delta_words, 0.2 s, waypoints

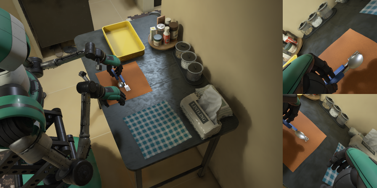R -157 1017 744, 0 100 0, 86 0 51, 42, tips 15 18 124, 21 75 125, 4 76 125, -12 76 122, -28 78 109. L -166 1079 980, -1 100 1, -96 0 -30, 10, tips 16 -34 125, 21 -60 126, 3 -58 125, -12 -55 122, -28 -55 109. Base. Camera 1127, -2 79 61, 100 2 0

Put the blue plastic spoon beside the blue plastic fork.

R left 1 close 1t500500500i500500500m500500500r500500500l500500500 L right 3 down 24 near 4 tipaway 0 close 10t499482494i499511496m501505497r500502499l500500500 B500500500
